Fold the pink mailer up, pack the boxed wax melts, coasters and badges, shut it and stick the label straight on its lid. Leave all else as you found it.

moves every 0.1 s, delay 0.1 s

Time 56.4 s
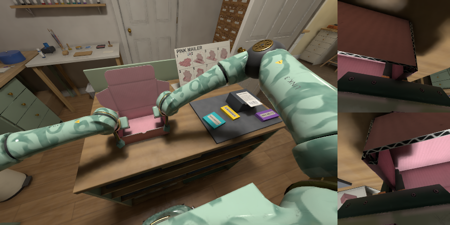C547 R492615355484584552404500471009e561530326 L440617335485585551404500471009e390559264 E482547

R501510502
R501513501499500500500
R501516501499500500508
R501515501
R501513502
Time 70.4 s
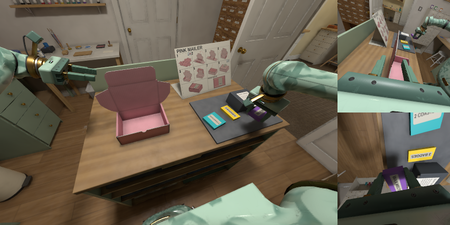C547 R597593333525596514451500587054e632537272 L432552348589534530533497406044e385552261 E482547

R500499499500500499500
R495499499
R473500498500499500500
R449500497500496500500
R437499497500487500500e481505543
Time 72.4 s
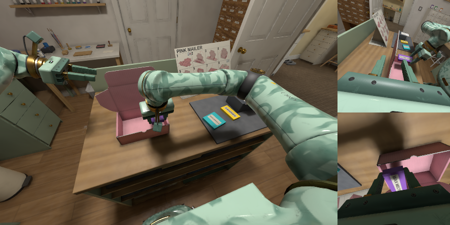C547 R481594327492596527405501468054e556549325 L432552348589534530533497406044e385552261 E482547

R442518499501499501500e445518491
R452532500e456528487
R471544501
R488547502
R498539502
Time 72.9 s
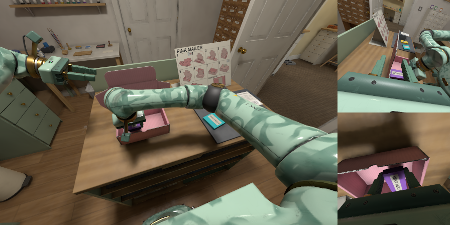C547 R460611327491596527406501467054e537561319 L432552348589534530533497406044e385552261 E482547

R501527502500500501500
R502513501
R501504501500500500512
R501500500
hold
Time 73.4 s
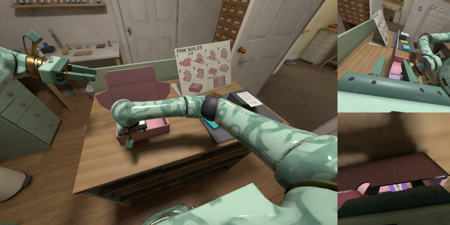C547 R460619328491596527406500467066e537566318 L432552348589534530533497406044e385552261 E482547

hold
R500495500
R500472500
R503449501
R514443507
R528450514
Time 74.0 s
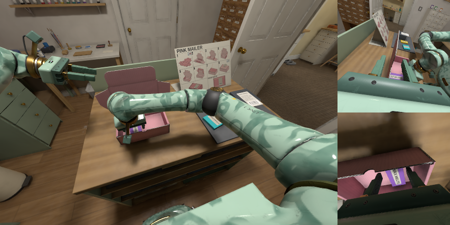C547 R461605328490596528406500467066e539555321 L432552348589534530533497406044e385552261 E482547

R545468520e543482511
R557485521499499499500e556496507
R564496519499498499500e562502501
R565499516499498499524e564503496
R565500513e564503490
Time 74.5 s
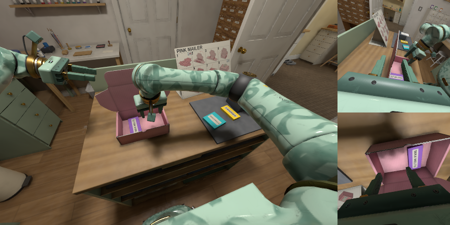C547 R488593338490596527406500465066e568551324 L432552348589534530533497406044e385552261 E482547

R566501513499499499500e563503484
R565500514
R565501513499499499500
R565501513499498499500
R565501513
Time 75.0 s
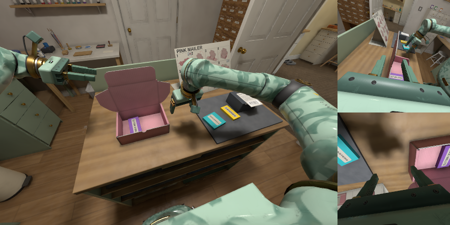C547 R522593345490596525407500463090e600552312 L432552348589534530533497406044e385552261 E482547

R565500513500499500500
R564500513500499500500
R564500513499499499500
R564501513499498499500
R564501513
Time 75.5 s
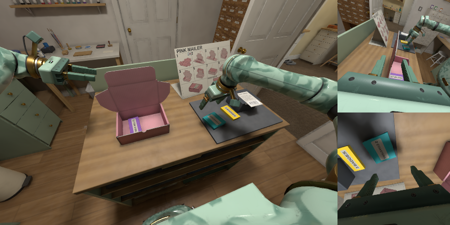C547 R557594352489596524408500460090e621546293 L432552348589534530533497406044e385552261 E482547

R564500513500499499500
R558500512500499499500
R549500511
R530500506
R511499501500500500500
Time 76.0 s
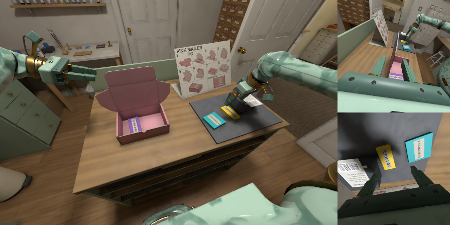C547 R587594359490597523409500458090e628541282 L432552348589534530533497406044e385552261 E482547

hold
R499500500
R500500497501501500471
R506501482504503500500
R512503467507505499500
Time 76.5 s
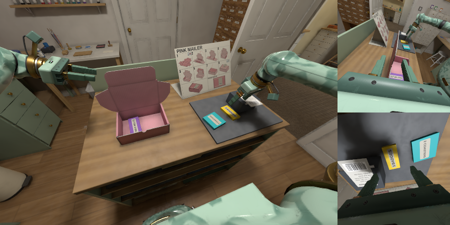C547 R589594357489596525409500459061e630538278 L432552348589534530533497406044e385552261 E482547

R512513467506504500500
R508526478502502501500
R503537496
R498540508
R497535511
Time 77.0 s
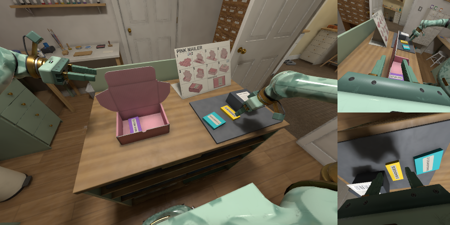C547 R593606348491595531407503464061e632535272 L432552348589534530533497406044e385552261 E482547

R497528509
R498515504
R499505501
hold
hold
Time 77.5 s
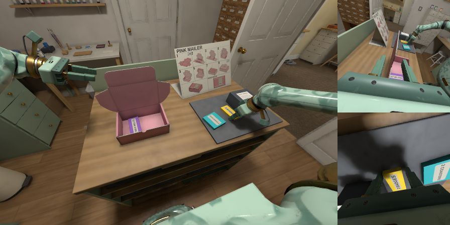C547 R592617351491595531407503464061e631539276 L432552348589534530533497406044e385552261 E482547

R500499500500500500484
hold
hold
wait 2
R500499500501500500496
hold
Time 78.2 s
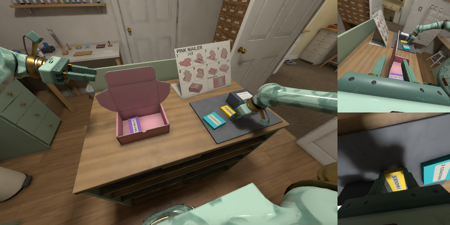C547 R592616351491595531407503464049e631539276 L432552348589534530533497406044e385552261 E482547

hold
R492474494
R482450488
R465448487
R450461489499500500500
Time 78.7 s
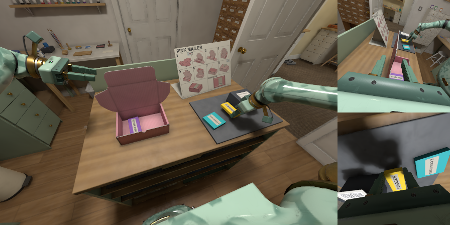C547 R586603348491594532407504464049e631535274 L432552348589534530533497406044e385552261 E482547

R441474491499501500500
R437482492
R434490492e473524546
R433496492500500501500
R434498493500501501500
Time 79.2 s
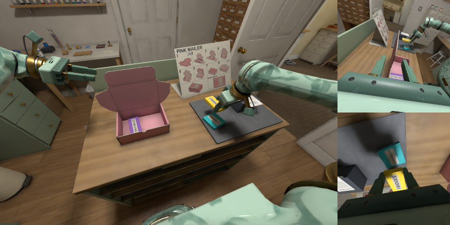C547 R554593344491595531406503465049e619547295 L432552348589534530533497406044e385552261 E482547

R435499492
R434499492
R434500492500500502500
R434500492500501502500
R434499492
